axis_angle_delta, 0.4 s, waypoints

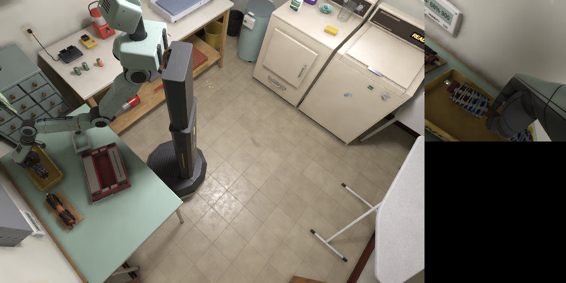R 702 370 68, 3 4 -100, 58 81 5, 8, tips 20 36 148, 21 73 150, 9 54 76, -13 52 67. Base. Camera -313 718 1359, 0 -45 -89, -99 -13 6

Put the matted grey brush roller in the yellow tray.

position: 0.2 -0.1 -2.9; rotation: 0.24 -0.91 -0.32 0.2; gripper: 0.0; thumb: 0.1 1.6 -0.5; index: 0.2 -1.5 -0.5; middle: 0.0 0.0 0.0; ring: 0.0 0.0 0.0
base: 0.0 0.0 0.0
